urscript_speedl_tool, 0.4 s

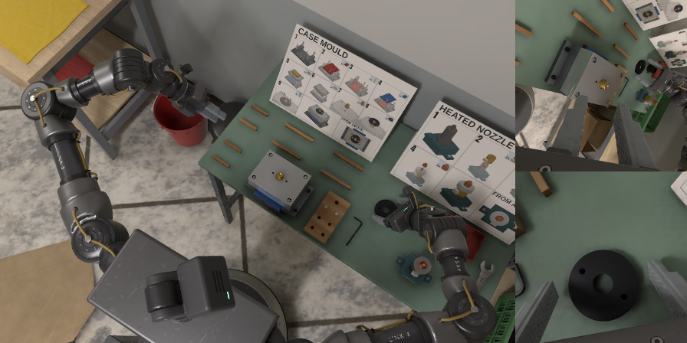R 387 1322 387, -31 84 45, 82 0 57, 92. L -136 1070 589, 68 71 -18, 69 -70 -19, 28. Base. Camera 1347, -2 93 37, 100 2 0

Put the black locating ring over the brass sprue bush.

speedl(in_tool([-0.004, 0.000, 0.017, 0.00, 0.00, 0.00]), a=5) # right
rq_move(43) # right
speedl(in_tool([0.000, 0.000, 0.000, 0.00, 0.00, 0.00]), a=5) # left
rq_move(190) # left
set_base([0.000, 0.000, 0.000])
